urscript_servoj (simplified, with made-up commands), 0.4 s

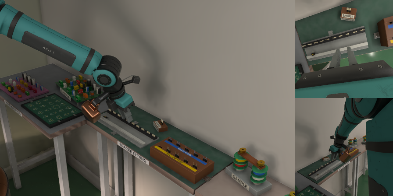R joints -5 13 106 20 47 127, 792 123 85, 24 27 -93, 72 -69 -2, 22. Base. Camera 959 -1019 764, -7 88 -46, 100 8 1
servoj([-0.0922, 0.2242, 1.8512, 0.3439, 0.8217, 2.2207])
rq_move(205)
set_base([0.000, 0.000, 0.0000])

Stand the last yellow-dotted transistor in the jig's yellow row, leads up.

servoj([-0.2676, 0.2572, 1.7946, 0.0094, 1.0970, 2.6021])
set_base([0.000, 0.000, -0.0002])
